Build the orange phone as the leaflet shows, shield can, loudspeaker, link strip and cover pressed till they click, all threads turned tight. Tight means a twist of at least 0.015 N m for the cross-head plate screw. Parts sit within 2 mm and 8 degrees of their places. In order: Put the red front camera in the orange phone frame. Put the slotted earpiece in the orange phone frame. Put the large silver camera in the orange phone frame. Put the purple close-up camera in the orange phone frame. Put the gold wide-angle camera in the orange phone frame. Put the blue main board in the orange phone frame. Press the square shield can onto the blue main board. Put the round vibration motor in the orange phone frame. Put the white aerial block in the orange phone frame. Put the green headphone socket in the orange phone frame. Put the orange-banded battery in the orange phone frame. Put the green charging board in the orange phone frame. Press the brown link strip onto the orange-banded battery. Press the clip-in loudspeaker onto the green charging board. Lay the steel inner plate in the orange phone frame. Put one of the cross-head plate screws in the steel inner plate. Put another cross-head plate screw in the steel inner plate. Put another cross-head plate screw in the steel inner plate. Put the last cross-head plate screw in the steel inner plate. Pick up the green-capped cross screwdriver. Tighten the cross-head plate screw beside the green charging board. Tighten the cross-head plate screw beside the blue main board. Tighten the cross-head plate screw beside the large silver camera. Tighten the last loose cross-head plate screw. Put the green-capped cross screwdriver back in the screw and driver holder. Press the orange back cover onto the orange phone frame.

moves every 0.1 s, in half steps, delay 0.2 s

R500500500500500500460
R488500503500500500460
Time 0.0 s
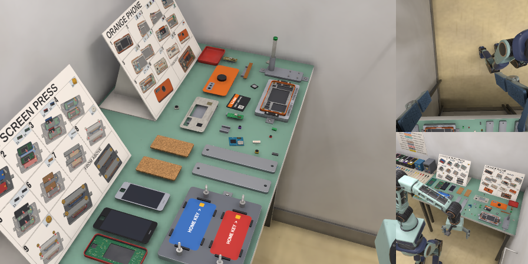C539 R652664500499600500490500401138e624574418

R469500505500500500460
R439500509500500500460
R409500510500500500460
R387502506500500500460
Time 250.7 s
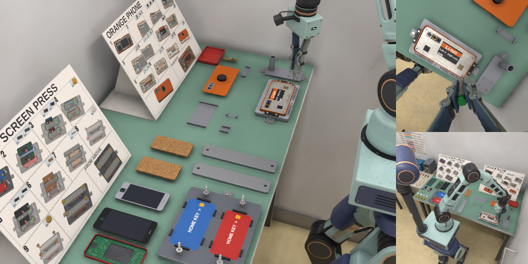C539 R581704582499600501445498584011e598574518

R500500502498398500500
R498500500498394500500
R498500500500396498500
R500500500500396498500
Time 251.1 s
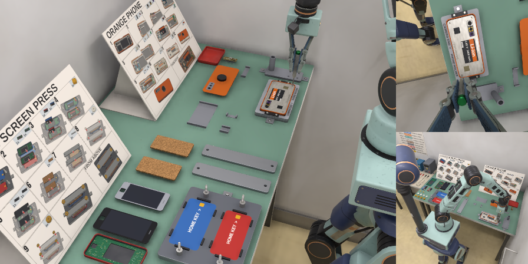C539 R581704582499600501404499529011e605574520

R500500500500396500500
R500498500498398500500
R498498500498396498500e533506513
R498500500500396498500
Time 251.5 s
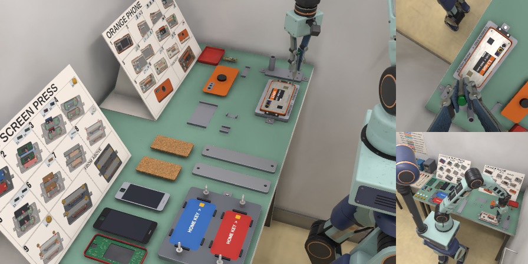C539 R580704582499600501417500444011e610575522

R500500500500402500500
R500500498500440500500
R500500500500478500500
hold
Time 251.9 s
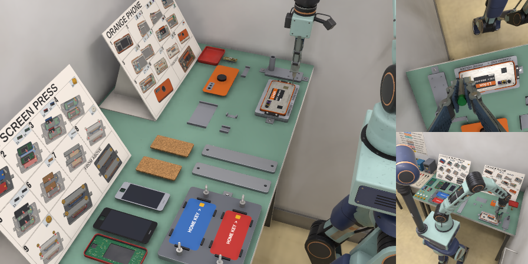C539 R580703582499600501476501403011e617576525

hold
hold
R500500500498500502500
hold
hold
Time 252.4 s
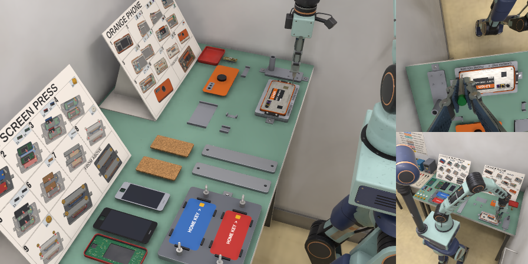C539 R580703582499600501480501402011e618576525

hold
R500502500
R502506500
R502508500
R500508500500508500500
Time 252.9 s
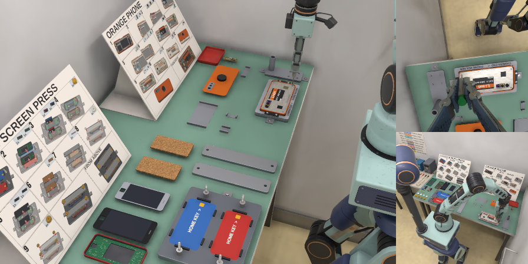C539 R580704582498600500480500402011e618577525

R500506500500544500500
R500508500500582500500
R500508500500598500500
R500508500500602500500
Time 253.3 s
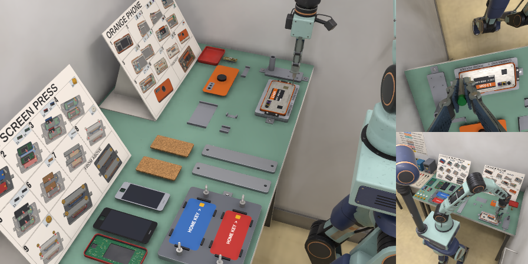C539 R581704582498600500466500406011e617577525

R500508500500606500500
R500508500500604500500e476500494
R502508500500606500500e476500496
R502508502500604502500
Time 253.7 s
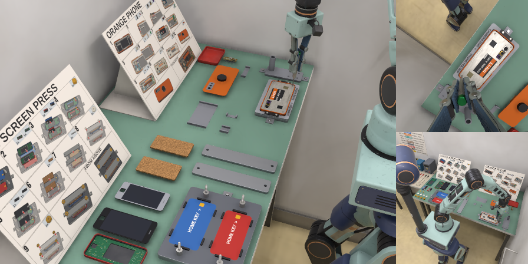C539 R581705582498600500411499455011e610575523

R502508500500604500500
R500508500500604500500
R500508500500604500500
R502508500500606500500
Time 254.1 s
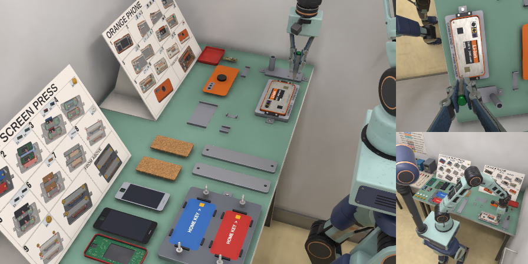C539 R581705582498600500405498532011e605575521

R500508500500604498500
R502508500500604498500
R502508500500604500500e474504494
R502506500500598500500e476504494
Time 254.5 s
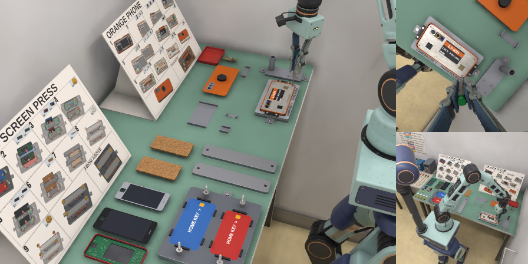C539 R581705582498600500456499590011e598575519

R502502500500562498500
R500494500500516498500
R502492500500460500500
R500496502500416500500
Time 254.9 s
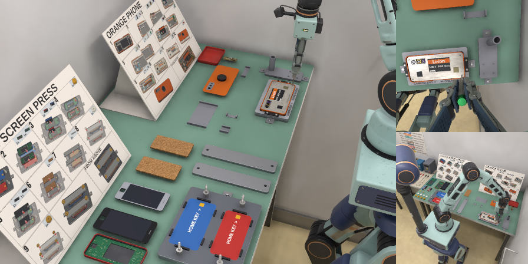C539 R581705581498600500519500598011e593575517

R500500502500398500500
R498500502500396500500
R500498500502394500500
R500498500502396500500e533498509
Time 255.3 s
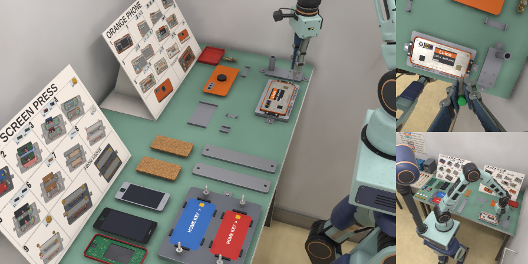C539 R581704582498600500469500595011e597575518

R498500500500396500500
R500500500500394500500
R500500500500396500500
R498500500500396500500
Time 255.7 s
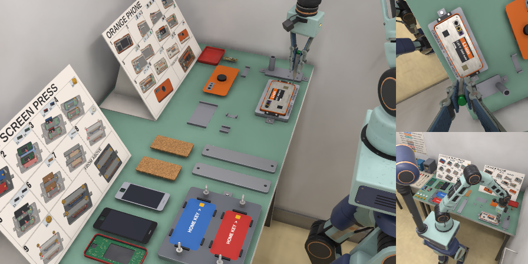C539 R581704582498600501410498544011e604574520

R498500500500394500500
R498500500500396500500
R500500500502396500500e533504513
R500500500502396500500
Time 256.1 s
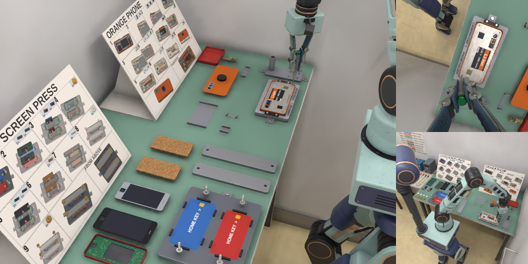C539 R581704582498600500406498466011e609575522

R500500500500394500500
R498502498500404500500
R498506500500442500500
R500510500500486500500
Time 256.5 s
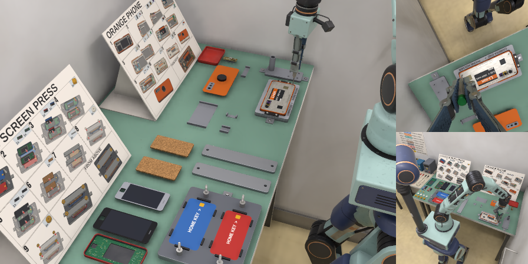C539 R581704582498600500459499409011e616576525

R500508500500542500500
R500508500500584500500
R500508500500602500500
R500508500500608500500e473498492
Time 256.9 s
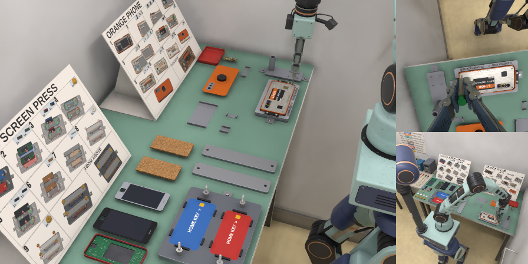C539 R581704582498600500471500404011e617576526

R500508500500608500500
R500508500498608500500
R500508500498606500500
R500508500500606500500
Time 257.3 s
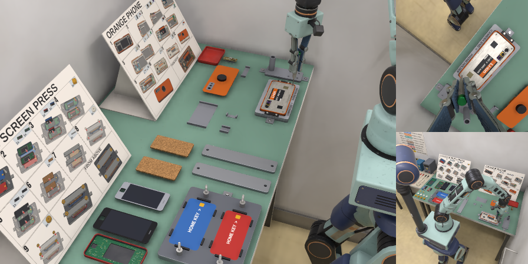C539 R581705582498600501412499452011e611575523

R502508500500606500500
R502508500500608500500
R500508500500608500500
R500508500500606500500e473502492
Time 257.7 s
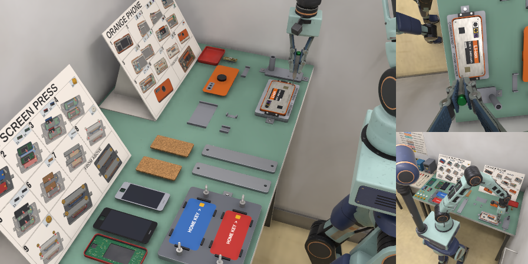C539 R581705582498600500404498529011e604575521

R500508500500606500500e474504494
R500508500500606500500e471504491
R500508500500608500500e469504491
R500508500500600498500e468506493
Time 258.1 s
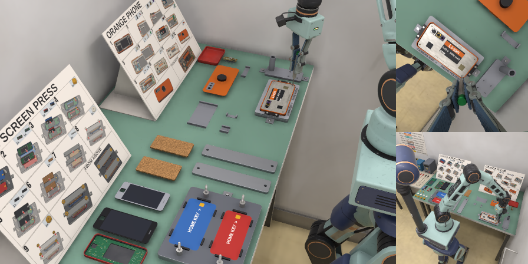C539 R581705582498600500454499589011e598575519

R500508502500562498500
hold
R502508502502506500500
hold
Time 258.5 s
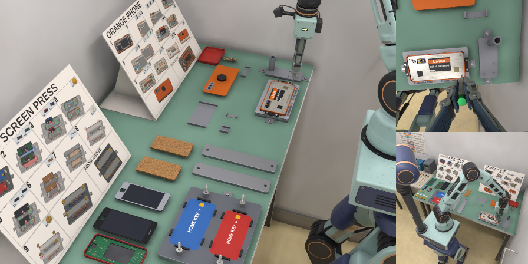C539 R581705581498600500518500598011e593576517

hold
R502500502500502498500
R502494502500494498500
R500492500502458500500
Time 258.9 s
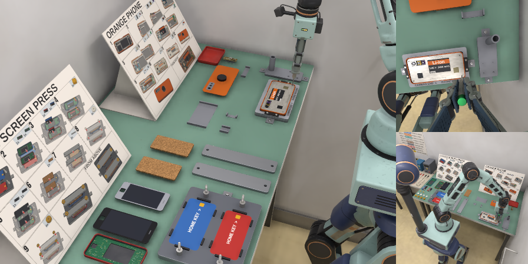C539 R581705581498600500520500598011e593575517

R500494500502416500500
R500498502500400500500
R498500502500398500500
R498500500500396500500
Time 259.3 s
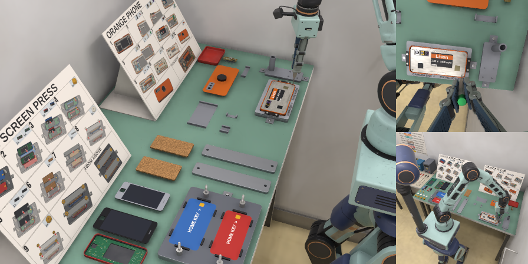C539 R581704581498600501487499599011e596575517

R500498500500396500500
R500498502500398500500
R500500502500394500500
R500500500502394500500e533502511
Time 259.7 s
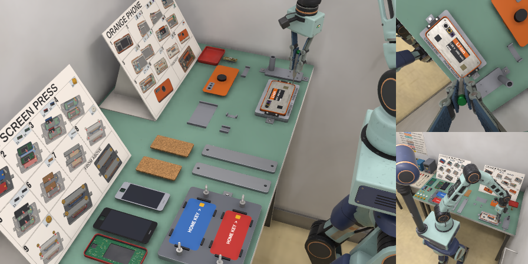C539 R581704582498600500421499561011e601574519

R498500500502396500500
R498500500500398500500
R498500500500396500500
R500500500500396500500
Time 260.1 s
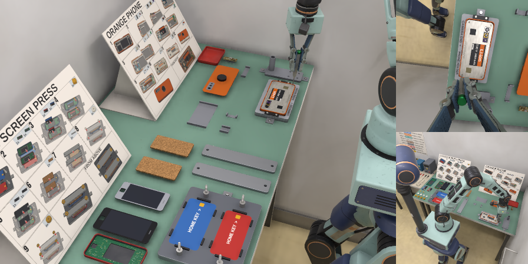C539 R581703582498600501401498485011e608574521

R500500498500394500500
R498500500500396500500e533506513
R500500500502402500500
R500506500502438500500
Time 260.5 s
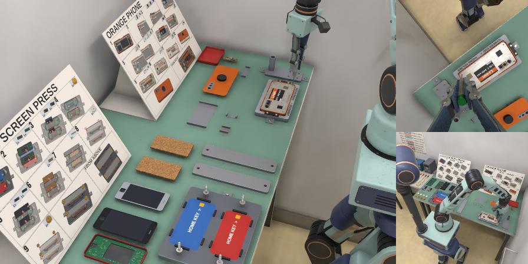C539 R581703582498600500441499419011e613575523

R498512498500488500500
R500510500500542500500
R502504500500584500500
R502504500498602500500
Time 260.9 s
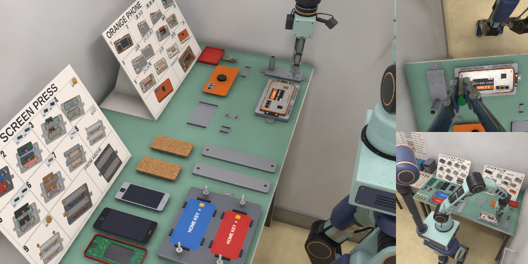C539 R580704582498600500483500402011e617577525

R502504500498606500500
R502504500498608500500
R500504500500606498500
R500504500500606498500e473498492
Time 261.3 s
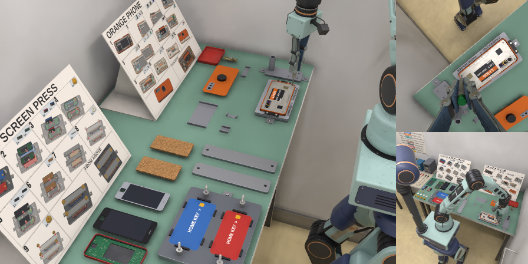C539 R581705582497600500423498436011e611575523

R502504500500606500500
R502504500500606502500
R500504500498608500500
R500504500498606500500
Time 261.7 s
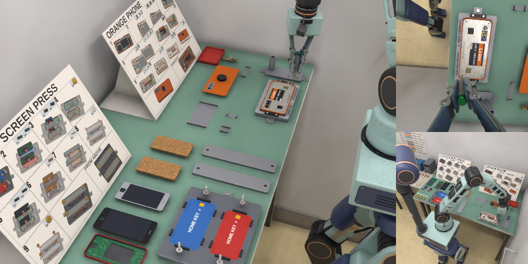C539 R581705582498600501400498500011e605575521

R500504498500608500500
R502502498500606500500
R500502500500606500500
R500502500498604498500
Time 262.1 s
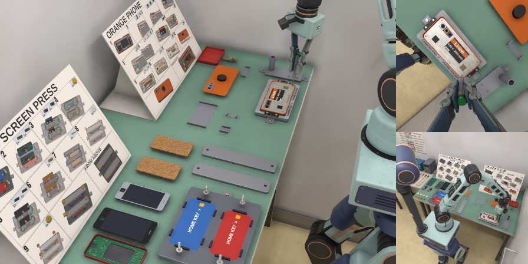C539 R581705582498600500438498578011e599575519

R500502500498600498500
R500496500500560500500e489500493
R502490500502514500500
R500490500502458498500
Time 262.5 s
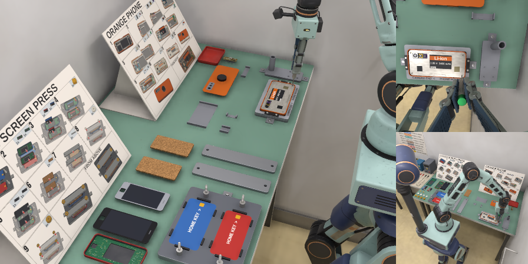C539 R581705582498600500512501599011e592576517

R498498500500414498500
R500500502500398500500
R500498502500398500500
R500498500500396500500
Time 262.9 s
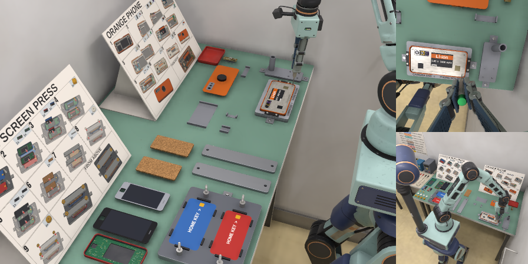C539 R581704581499600501487499599011e594575517

R500500500500394500500
R500500502500396500500e533500513
R500500502500396500500
R498500500500398500500
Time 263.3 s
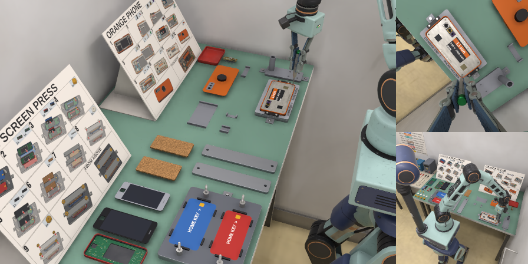C539 R581704582498600500420499560011e600574519

R498500500500396500500
R500500500500396500500
R500500500500396500500
R498500500502394500500
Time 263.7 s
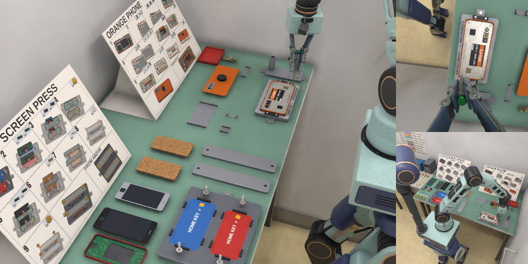C539 R581704582498600500400498495011e607575521

R498498500502394500500e535504511
R500498498500396500500
R500500500500402500500
R498508500500440500500
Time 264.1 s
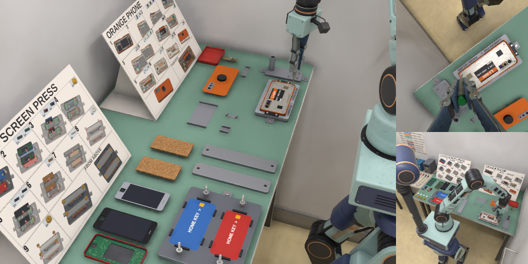C539 R580703582498600501441500419011e613575523

R500512500500486500500
R500510500500540500500
R500504500500584500500
R500504500500602500500
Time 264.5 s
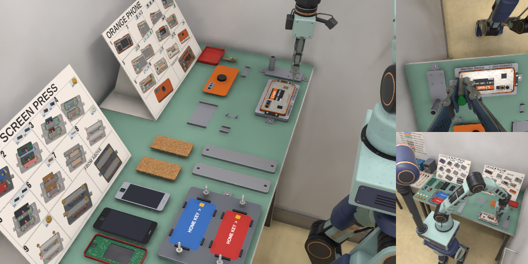C539 R581704582498600500482500402011e617577525

R500504500500606500500
R500504500500608500500
R500504500500608500500
R500504500500606502500
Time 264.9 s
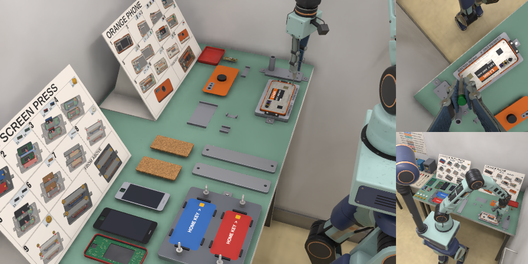C539 R581705582498600500424499436011e610575523

R500504500500606502500e478500494
R500504500500608500500
R500504500500608500500
R500504500500606500500
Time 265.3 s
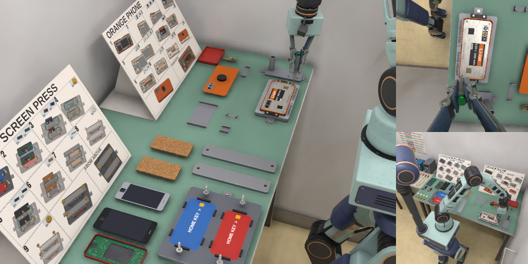C539 R581705582498600500400498509011e605575521

R500504500500606500500
R500504500500606500500
R500504500500606500500
R500504500500608500500
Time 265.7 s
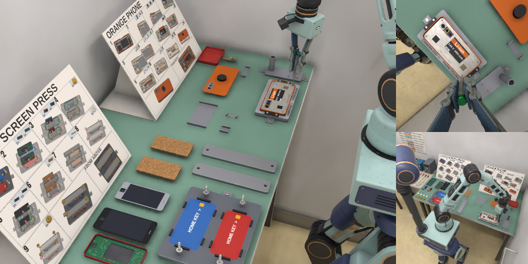C539 R581705582498600500438499578011e598575519

R500506500500600500500
R500504502500564500500e486502497
hold
R502504502
